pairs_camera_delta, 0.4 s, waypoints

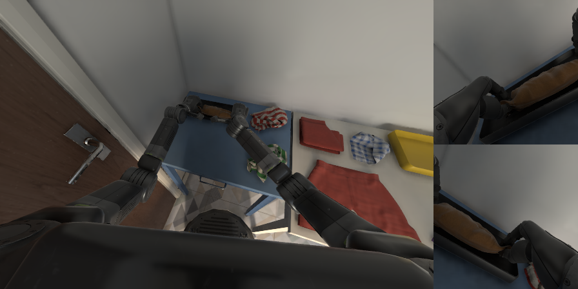R 99 -158 778, 4 8 100, 23 -97 7, 0, tips 14 39 126, 24 51 126, 7 52 127, -10 43 55, -22 42 50. L -97 -201 807, 21 11 97, -23 97 -6, 0, tips 15 -42 124, 24 -53 126, 7 -52 125, -10 -43 56, -22 -41 51. Base. Head 5 55. Camera 1372, 0 -54 -84

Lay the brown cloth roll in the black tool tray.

R: position x=+0 y=+0 z=+3 rotation rx=-5.7 ry=-1.4 rz=+0.9 thumb thumb_x=+3 thumb_y=+23 thumb_z=-8 index index_x=-4 index_y=-12 index_z=-4 middle middle_x=-2 middle_y=-11 middle_z=-6 ring ring_x=+0 ring_y=+0 ring_z=+0 little little_x=+1 little_y=+0 little_z=+1 | L: position x=+0 y=+0 z=+3 rotation rx=-5.8 ry=-1.4 rz=+0.9 thumb thumb_x=+5 thumb_y=-36 thumb_z=-20 index index_x=-5 index_y=+20 index_z=-9 middle middle_x=-2 middle_y=+17 middle_z=-10 ring ring_x=+0 ring_y=+0 ring_z=+0 little little_x=+1 little_y=+1 little_z=+1 | base forward=-1 left=-1 turn_left=+0.0
